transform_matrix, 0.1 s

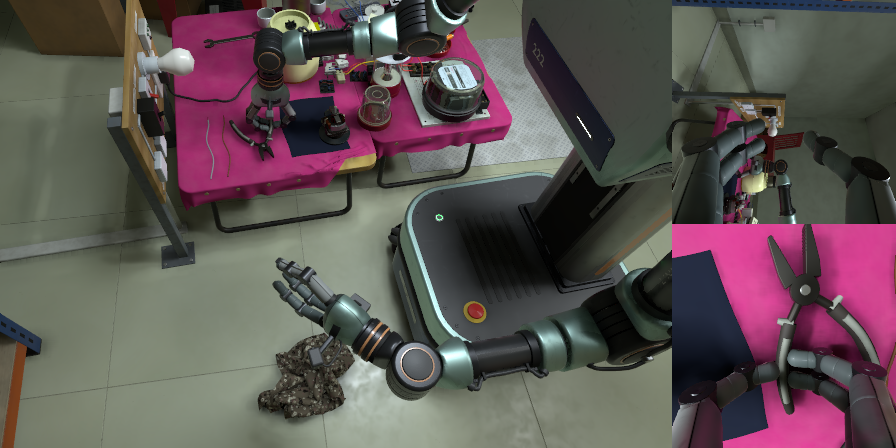R 496 -445 273, 9 0 -100, 99 -10 9, 6, tips 0 -12 129, 12 11 131, -12 11 130. L 522 84 510, 65 -76 1, -3 -1 100, 39, tips 0 29 145, 12 -28 146, -12 -28 146. Camera 528 398 1173, -13 -50 -85, -98 20 3
right matrix: 0.104 0.991 0.085 0.496 0.995 -0.104 -0.005 -0.445 0.004 0.085 -0.996 0.273; gripper: 0.006; thumb: 0.000 -0.012 0.129; index: 0.012 0.011 0.131; middle: -0.012 0.011 0.130
left matrix: 0.760 -0.027 0.649 0.522 0.649 -0.012 -0.760 0.084 0.028 1.000 0.009 0.510; gripper: 0.039; thumb: 0.000 0.029 0.145; index: 0.012 -0.028 0.146; middle: -0.012 -0.028 0.146

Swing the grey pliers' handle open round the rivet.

right matrix: 0.103 0.992 0.074 0.494 0.995 -0.103 -0.005 -0.446 0.002 0.074 -0.997 0.270; gripper: 0.000; thumb: 0.000 0.003 0.120; index: 0.012 -0.005 0.119; middle: -0.012 -0.003 0.121
left matrix: 0.760 -0.028 0.649 0.521 0.649 -0.011 -0.760 0.084 0.028 1.000 0.010 0.510
